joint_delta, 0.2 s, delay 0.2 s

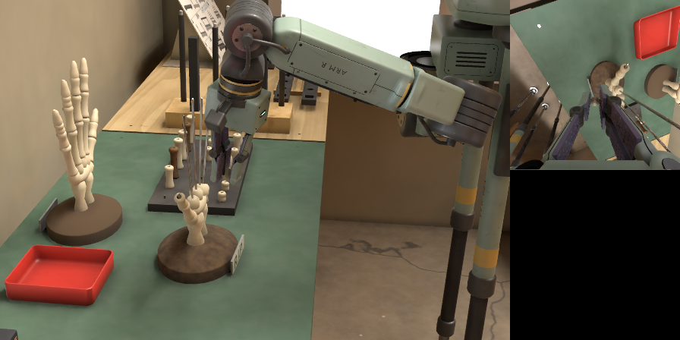R joints -98 107 70 82 63 104 -66, 569 392 1019, 15 -17 -97, 94 -28 19, 14. Torso joints 586. Base. Camera 386 1456 1491, 12 -91 -40, -99 -14 1

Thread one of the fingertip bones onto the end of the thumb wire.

R672499560186523547670493 B500500500
